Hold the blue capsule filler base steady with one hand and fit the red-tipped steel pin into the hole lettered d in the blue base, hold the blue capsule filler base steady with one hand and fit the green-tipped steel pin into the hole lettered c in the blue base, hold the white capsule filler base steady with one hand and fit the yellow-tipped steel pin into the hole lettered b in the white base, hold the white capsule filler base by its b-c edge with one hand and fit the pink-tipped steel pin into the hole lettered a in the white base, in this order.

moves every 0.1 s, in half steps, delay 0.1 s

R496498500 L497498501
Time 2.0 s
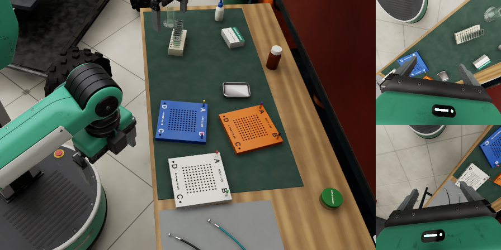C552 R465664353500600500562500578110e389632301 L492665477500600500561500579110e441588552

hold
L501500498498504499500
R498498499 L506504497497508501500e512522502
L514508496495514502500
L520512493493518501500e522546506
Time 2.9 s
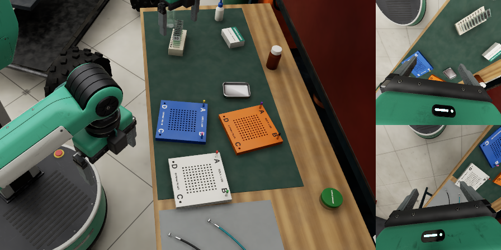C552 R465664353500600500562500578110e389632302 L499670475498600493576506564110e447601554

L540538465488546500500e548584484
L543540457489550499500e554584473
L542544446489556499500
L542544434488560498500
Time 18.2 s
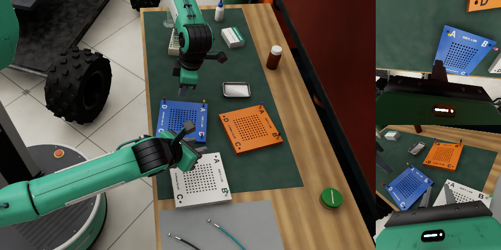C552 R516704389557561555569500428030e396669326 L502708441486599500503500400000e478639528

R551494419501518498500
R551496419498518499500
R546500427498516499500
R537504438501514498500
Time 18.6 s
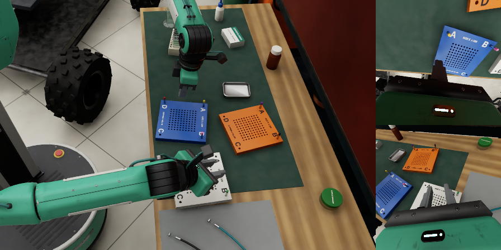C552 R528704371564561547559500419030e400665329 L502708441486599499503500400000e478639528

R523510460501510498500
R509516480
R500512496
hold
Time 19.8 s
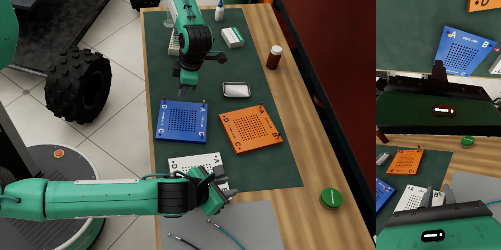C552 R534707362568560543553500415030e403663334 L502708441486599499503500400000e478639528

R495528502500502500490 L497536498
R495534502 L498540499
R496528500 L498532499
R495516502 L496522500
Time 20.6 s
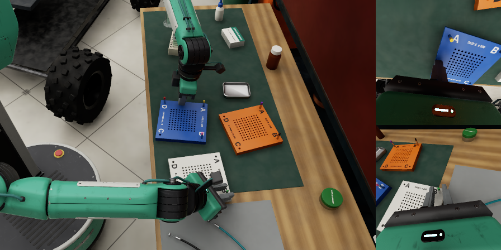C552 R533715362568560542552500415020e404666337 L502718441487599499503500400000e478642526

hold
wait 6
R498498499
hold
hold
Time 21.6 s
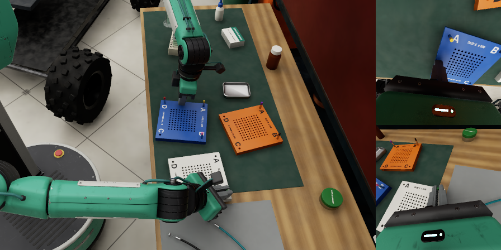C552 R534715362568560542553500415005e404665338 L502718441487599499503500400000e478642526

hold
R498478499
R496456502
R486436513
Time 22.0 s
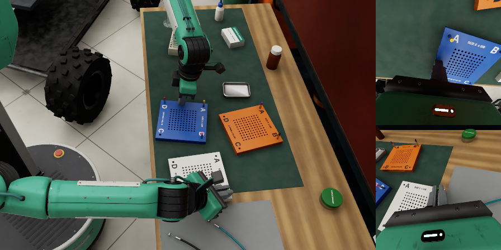C552 R534712362568560542552499415005e404665337 L502718441486599499503500400000e478642526

R469434526
R451452546e471506449
R436474565e466516455
R426490573e466520462 L497512501
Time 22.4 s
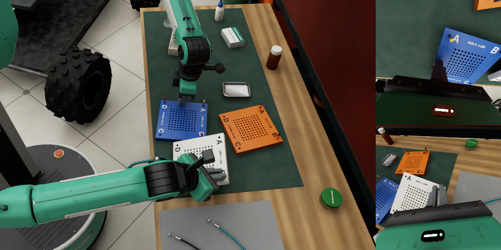C552 R528702367568560541552499415006e399664326 L502718441486599499503500400000e478642526

R425494575e471518470
R424498577e474524481
R426502578e478526490
R426500578499500502500
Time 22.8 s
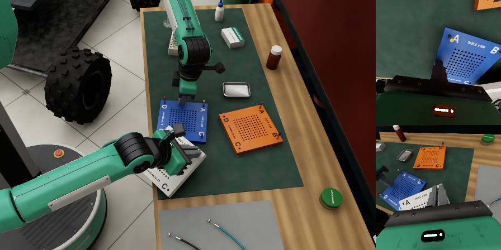C552 R511700386568560542552500415005e392668319 L502718441487599499503500400000e478642526

R426500578
R428500574
R430506571
R442520561
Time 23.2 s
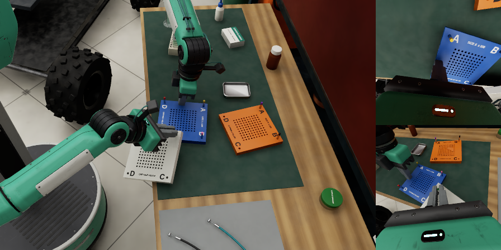C552 R495701402568560541552499415005e387675319 L502718441487599499503500400000e478642526

R455534546
R475536527
R490532510
R497520501
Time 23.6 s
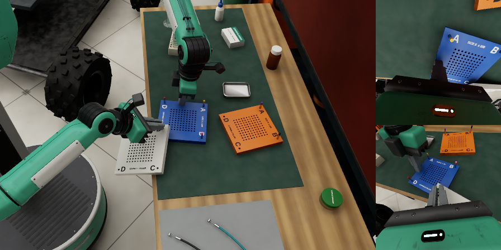C552 R488707411568560541552499415005e384683323 L502718441487599499503500400000e478642526

hold
hold
R501520498501500503500
R501528498502500504500
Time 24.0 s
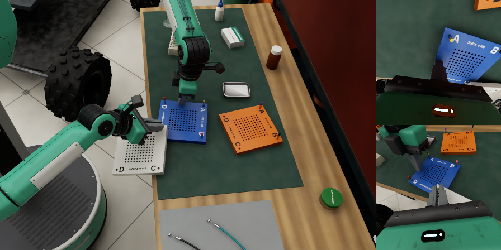C552 R488708411568559542553500415005e383684323 L502718441487599499503500400000e478642526

R501526498
hold
R498522496
R498524496
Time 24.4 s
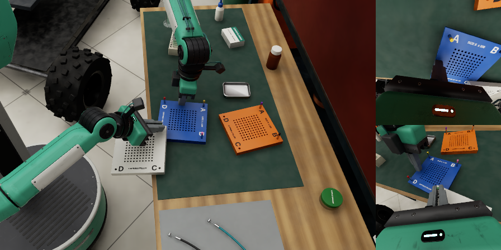C552 R488710411568558544553501415005e383685323 L502718441487599499503500400000e478642526

R498528495
R497530494
hold
hold
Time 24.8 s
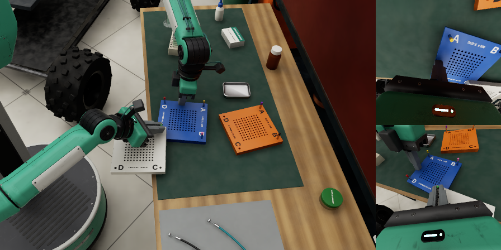C552 R488712412568558544553501415006e382686324 L502718441487599499503499400000e478642526

hold
R497508494
R497502494
R498500495
hold
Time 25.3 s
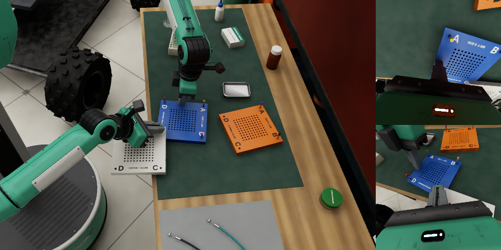C552 R488712411568559544553502415005e382686324 L502718441487599499503500400000e478642526

hold
hold
R501500498
R501498498
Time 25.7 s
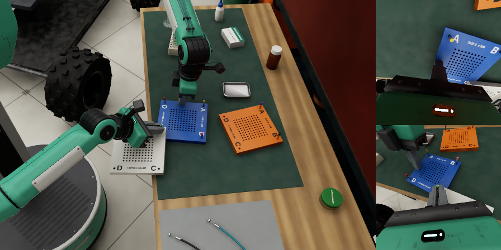C552 R488711411568559543553502415005e382685324 L502718441487599499503500400000e478642526

R501500498
R498504499
R498510499
R498516499
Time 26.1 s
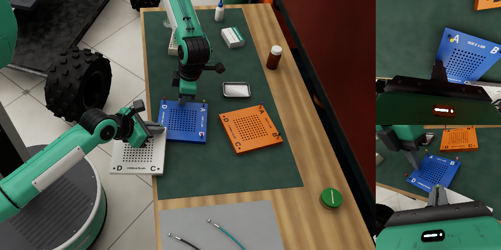C552 R488711411568559543553501415005e382685323 L502718441487599499503500400000e478642526

hold
hold
hold
R499502497
R499492497
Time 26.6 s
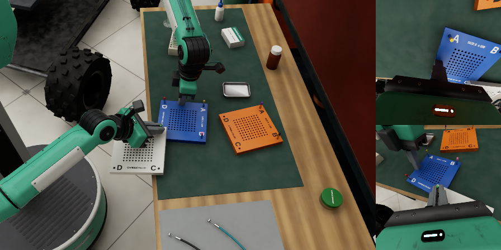C552 R488711411568559543553501415005e382686324 L502718441487599499503500400000e478642526

R500492500
Re508490498
hold
hold
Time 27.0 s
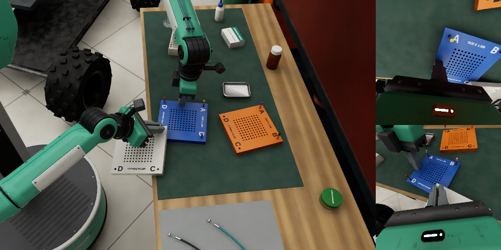C552 R488710411568560543553501415005e383684323 L502718441487599499503500400000e478642526

R504498498497502505500
R509498496497502510500
R513500494499502511500
R513502494497504510500
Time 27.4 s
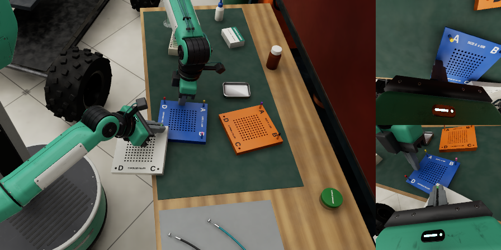C552 R489710410566563542552502415003e385682323 L502718441487599499503500400000e478642526

R513500494497504510500
R514500492499504511500
R514500492499504511500
R515500490497504510500
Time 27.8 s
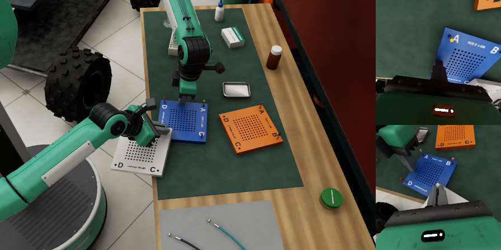C552 R492711409562568539549505413005e389679325 L502718441487599499503500400000e478642526

R519500488497506510500
R521500484498508508500
R523498481499508506500
R524498479500510504500
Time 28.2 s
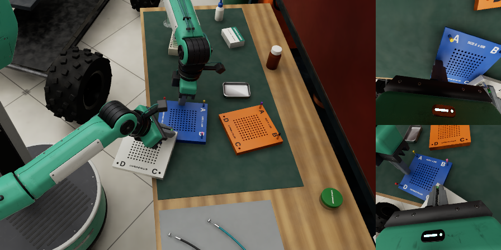C552 R496711406559573536545507411005e392677327 L502718441486599499503500400000e478642526

R525498477498510503500
R524500479499510502500
R524498479500510500500
R521498480498510499500
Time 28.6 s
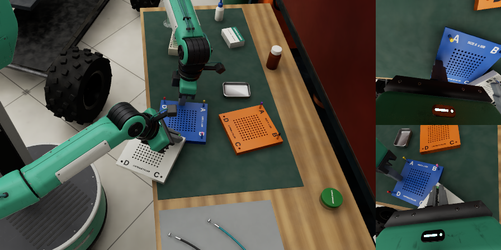C552 R502711402559574531539508408005e394675329 L502718441486599499503500400000e478642526

R522498478498510499500
R522500478500510500500
R524500479500510500500
R524500479498510499500
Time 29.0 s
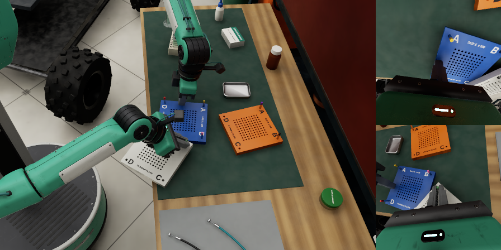C552 R506711398561575527532507406005e396674330 L502718441487599499503500400000e478642526

R524498479498508499500
R522498478498508499500
R518500480500508500500
R515500486501508498500
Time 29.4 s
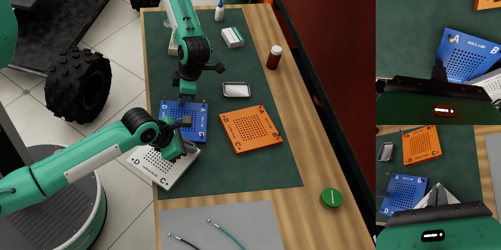C552 R511711393563575522526507404005e397672332 L502718441487599499503500400000e478642526

hold
R501498498
R498498499498500499500
hold
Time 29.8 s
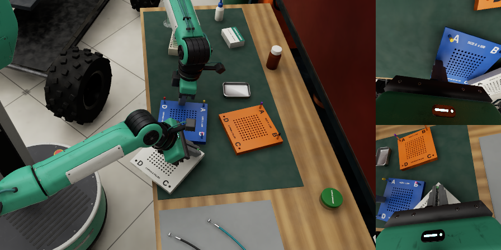C552 R514711391564575520522507403005e398672333 L502718441487599499503500400000e478642526

hold
R505500487500504500500
R513500473498510499500
R517500466498512499500
R517500466500512500500
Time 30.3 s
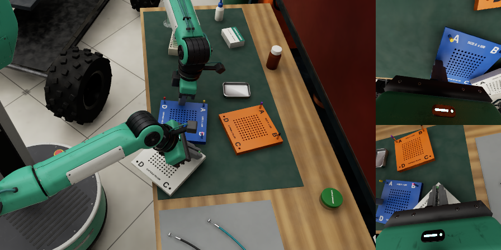C552 R515711388564575517519506402005e398672333 L502718441487599499503500400000e478642526

R517502466500512500500
R517502466498514499500
R517500466498514499500
R519500467500512500500
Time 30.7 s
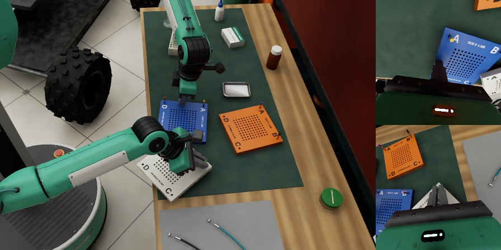C552 R519712382565575512511506401005e399671333 L502718441487599499503500400000e478642526

R521500466498512499500
R522500469498512499500
R522498469500512500500
R521498471500512500500
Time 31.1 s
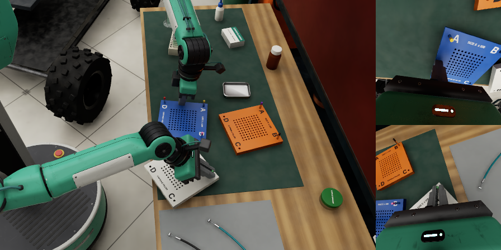C552 R524712373566575504500505400005e401669335 L502718441487599499503500400000e478642526

R521500471498510499500
R519500474498510499500
R517504478497508501500
R515508481496506502500
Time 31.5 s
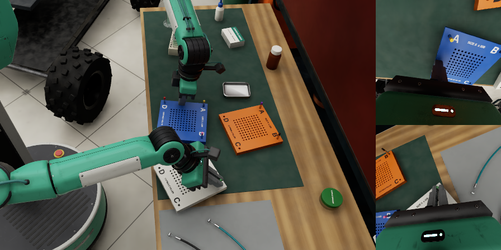C552 R529713367565576498492504400005e404666339 L502718441486599499503500400000e478642526

R512508484498506503500
R511508485498506503500
R509508489498504503500
R508508491497504501500
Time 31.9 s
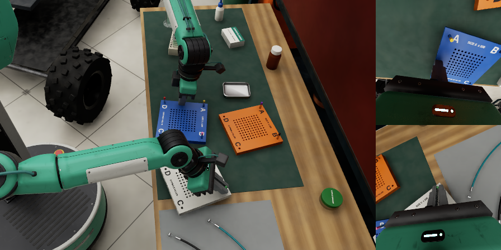C552 R532715364563578493487502401005e407663344 L502718441487599499503500400000e478642526

R502506492497502501500
hold
hold
hold
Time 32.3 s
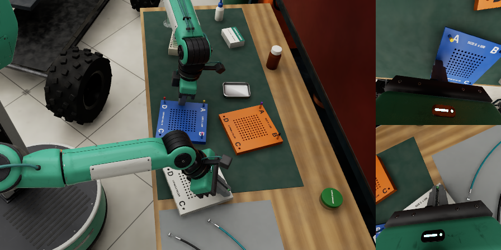C552 R533716362562578491486500401005e409662347 L502718441487599499503500400000e478642526

R498504499502500501525
hold
R498502499
hold
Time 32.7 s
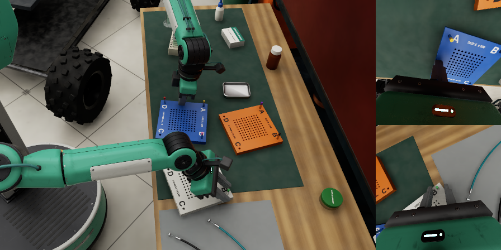C552 R533717362561579492486501401030e409662347 L502718441487599499503500400000e478642526

R498486499
R498470499
R498456499499494497500
R497448501498484495500
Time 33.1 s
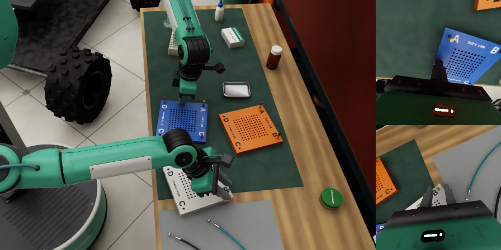C552 R533712362562578492487501401030e409661346 L502718441487599499503500400000e478642526

R500456500499472490500
R503474502501464487500
R502488501502460485500
R501492503503458483500
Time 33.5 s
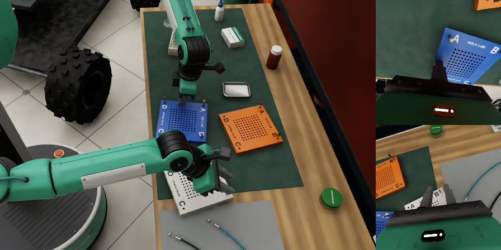C552 R534705362568573506509500400030e406661338 L502718441487599499503500400000e478642526

R502492504504458484500
R502494504506460485500
R501496503505462487500
R499500502504464489500
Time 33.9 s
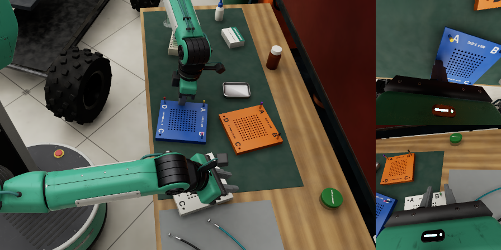C552 R535704363570565529538501407030e404663335 L502718441487599499503500400000e478642526

R501506503503474490500
R499516502504486493500
R497518501502494497500
hold
